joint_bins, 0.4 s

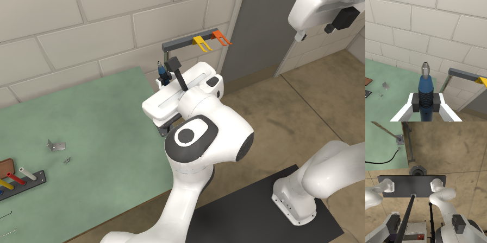R joints 23 -15 5 60 2 134 29, 320 -203 720, 0 0 -100, 0 -100 0, 80. L joints 36 -48 10 138 -70 57 -86, 407 153 594, 95 24 -19, 27 -95 17, 18. Camera 16 313 1070, 45 -27 -85, -40 -91 7

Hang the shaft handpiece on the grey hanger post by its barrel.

128 128 128 128 128 128 128 255 125 165 144 100 90 112 132 0
